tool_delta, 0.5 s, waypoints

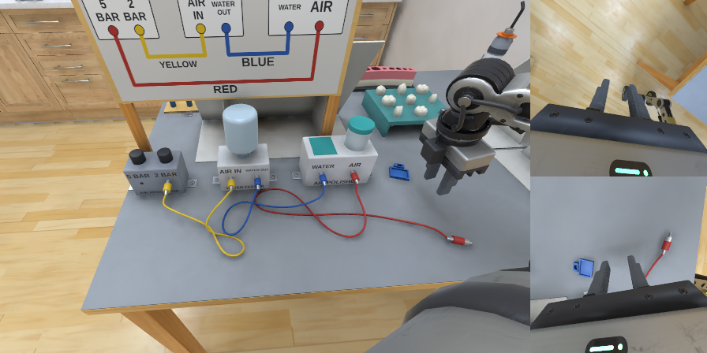R 346 375 349, 21 98 3, 15 0 -99, 33. L -533 272 83, -5 99 9, 89 0 46, 33. Base. Head -27 46. Camera 1292, 0 72 69, 100 0 0

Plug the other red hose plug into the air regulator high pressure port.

R535510524492501535500 L500500500 B500500500
